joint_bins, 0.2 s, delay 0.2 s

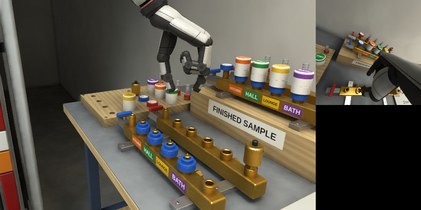R joints 18 7 97 -29 47 13, 648 -214 1013, -1 -1 -100, 82 -57 0, 26, tips 21 33 177, 22 100 178, 9 62 105, -14 57 94, -31 56 85. Torso joints 403. Base. Camera 153 -672 1202, 62 70 -34, 75 -66 2

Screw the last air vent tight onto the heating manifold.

115 130 125 141 127 107 49 128 128 128 128 128 128 128 128 128 128 128 128 128 128 128 128 128 128 128
